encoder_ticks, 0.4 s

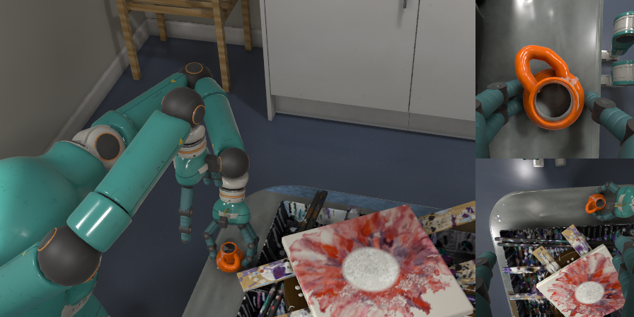R joints 161 39 -83 72 129 -106 -17, 438 28 376, 0 0 -100, 0 100 0, 126, tips 0 -75 146, 12 74 147, -12 74 147. L joints 68 90 -41 130 -80 63 -125, 406 199 22, 2 -42 -91, -100 -2 -1, 64, tips 0 40 145, 12 -40 147, -12 -42 146. Torso joints 329. Camera 872 -807 1339, -28 68 -67, 95 31 -8
3880,2493,1108,2871,3513,836,1858,126,0,-75,146,12,74,147,-12,74,147,2822,3077,1576,3522,1134,2760,631,64,0,40,145,12,-40,147,-12,-42,146,329

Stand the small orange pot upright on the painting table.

3880,2493,1108,2871,3513,836,1858,126,0,-75,146,12,74,147,-12,74,147,2822,3081,1579,3521,1141,2761,626,75,0,48,145,12,-48,147,-12,-47,146,329
